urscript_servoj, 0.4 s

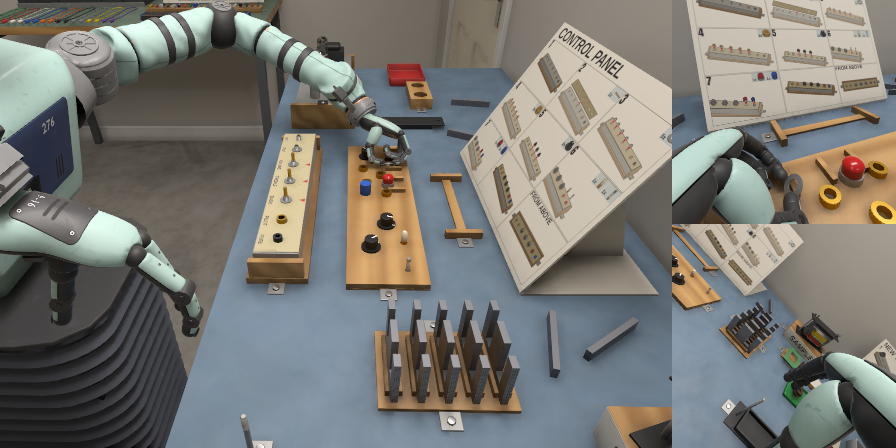R joints 58 140 -26 134 131 -58 52, 397 -330 196, -1 0 -100, 100 0 -1, 81, tips 13 -10 103, 18 89 104, 3 90 105. L joints 87 76 -88 85 145 -24 15, 651 239 5, -1 -69 -72, -100 2 0, 6, tips 14 -25 90, 15 -51 91, 6 -37 58. Torso joints 151. Base. Camera 563 -573 457, -2 81 -59, 100 1 -1
servoj([1.0112, 2.4399, -0.4580, 2.3349, 2.2889, -1.0192, 0.9095]) # right
rq_move(0) # right
set_thumb([0.013, -0.010, 0.103]) # right
set_index([0.018, 0.089, 0.104]) # right
set_middle([0.003, 0.090, 0.105]) # right
servoj([1.5229, 1.3198, -1.5272, 1.4812, 2.5260, -0.4132, 0.2559]) # left
rq_move(235) # left
set_thumb([0.014, -0.025, 0.090]) # left
set_index([0.015, -0.051, 0.091]) # left
set_middle([0.006, -0.037, 0.058]) # left
set_torso([0.151])
set_base([0.000, 0.000, 0.0000])

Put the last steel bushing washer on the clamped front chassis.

servoj([1.0055, 2.4369, -0.4593, 2.3382, 2.2797, -1.0139, 0.9135]) # right
servoj([1.6194, 1.4686, -1.5262, 1.6606, 2.3150, -0.5416, 0.3875]) # left
rq_move(244) # left
set_thumb([0.014, -0.026, 0.089]) # left
set_index([0.015, -0.048, 0.090]) # left
set_middle([0.006, -0.037, 0.057]) # left
set_torso([0.153])
set_base([0.000, 0.000, 0.0001])
